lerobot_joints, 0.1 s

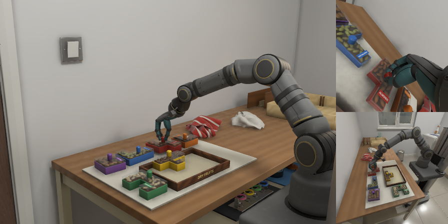R joints 17 38 24 80 -21 28 8, 639 17 65, 0 -1 -100, 100 9 0, 7, tips 12 29 104, 21 50 105, 5 49 105. Torso joints 448. Base. Camera -282 884 498, 70 -67 -25, -69 -72 1
{"j1.pos": 16.9, "j2.pos": 38.1, "j3.pos": 23.6, "j4.pos": 80.3, "j5.pos": -21.2, "j6.pos": 28.1, "j7.pos": 7.6, "grip.pos": 9, "thumb_x.pos": 12.5, "thumb_y.pos": 29.4, "thumb_z.pos": 103.8, "index_x.pos": 20.9, "index_y.pos": 49.9, "index_z.pos": 105.4, "middle_x.pos": 5.1, "middle_y.pos": 48.9, "middle_z.pos": 104.5, "t1.pos": 448.4, "forward.pos": 0.0, "left.pos": 0.0, "turn_left.pos": 0.0}

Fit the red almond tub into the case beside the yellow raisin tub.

{"j1.pos": 17.7, "j2.pos": 29.0, "j3.pos": 27.2, "j4.pos": 85.8, "j5.pos": -21.6, "j6.pos": 32.1, "j7.pos": 11.6, "grip.pos": 0, "thumb_x.pos": 14.5, "thumb_y.pos": 42.4, "thumb_z.pos": 99.8, "index_x.pos": 17.9, "index_y.pos": 40.9, "index_z.pos": 102.4, "middle_x.pos": 5.0, "middle_y.pos": 43.9, "middle_z.pos": 102.5, "t1.pos": 447.8, "forward.pos": -0.1, "left.pos": -0.1, "turn_left.pos": 0.0}
